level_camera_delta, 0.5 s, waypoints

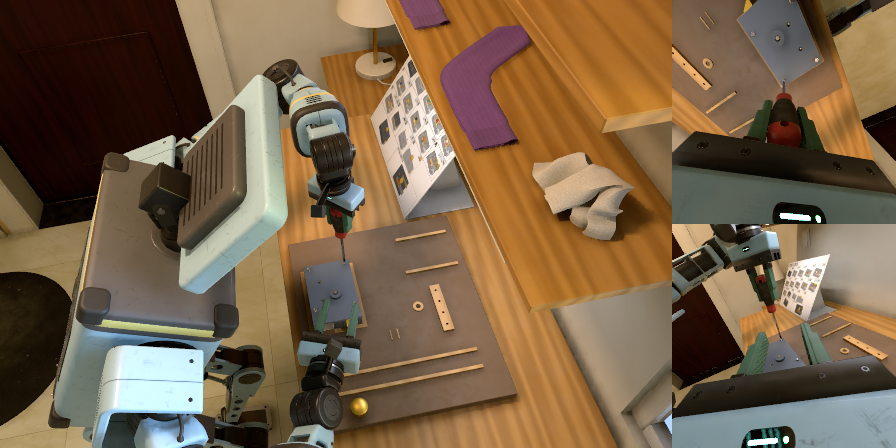R -60 947 550, 20 6 98, 98 0 -20, 46. L -59 935 759, 1 100 1, -82 0 58, 33. Base. Camera 1152, -6 78 63, 100 7 0

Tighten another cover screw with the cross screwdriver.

R500500500 L499499500499368500487
